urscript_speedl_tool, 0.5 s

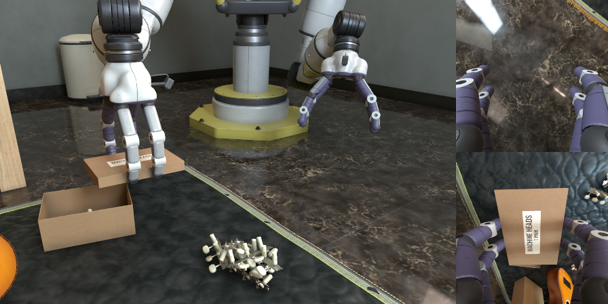R -233 336 837, 0 100 -3, 53 -3 -85, 140, tips 29 -83 235, 29 83 235, -29 84 235, -29 -82 234. L 366 341 1183, -13 91 -40, -95 0 30, 202, tips 29 117 235, 29 -117 235, -29 -117 235, -29 117 235. Camera 505, 0 35 94, 100 0 0

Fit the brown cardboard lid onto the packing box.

speedl(in_tool([-0.037, -0.007, 0.007, 0.00, 0.00, 0.35]), a=5) # right
rq_move(97) # right
set_thumb([0.000, 0.000, 0.000]) # right
set_index([0.000, 0.000, 0.000]) # right
set_middle([0.000, 0.000, 0.000]) # right
set_ring([0.000, 0.000, 0.000]) # right
speedl(in_tool([0.000, 0.000, 0.000, 0.00, 0.00, 0.00]), a=5) # left
rq_move(0) # left
set_thumb([0.000, 0.000, 0.000]) # left
set_index([0.000, 0.000, 0.000]) # left
set_middle([0.000, 0.000, 0.000]) # left
set_ring([0.000, 0.000, 0.000]) # left
